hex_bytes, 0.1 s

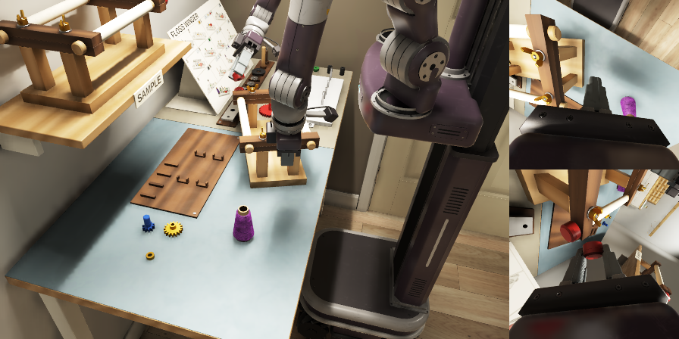R -47 521 1101, -33 49 -81, 42 -69 -59, 33. L 81 563 738, 5 96 27, -1 27 -96, 0. Base. Camera 700, 1 63 78, 100 -1 0

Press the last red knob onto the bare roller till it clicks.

8CE7EE7467AC7AC93EC2A8927E282D80881F5F2FFF800800800
